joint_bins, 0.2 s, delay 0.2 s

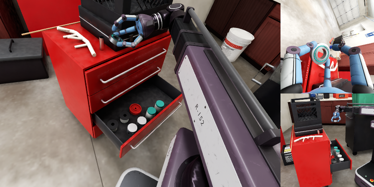R joints 64 64 87 71 -106 -36, 484 -369 1074, 70 65 -31, 70 -53 48, 52, tips 0 -39 147, 20 12 144, -34 20 147. Torso joints 670. Camera 212 128 1371, 17 -66 -73, -90 -40 15

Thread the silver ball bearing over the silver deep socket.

128 128 128 128 128 128 68 128 129 127 126 127 127 129 127 127 129
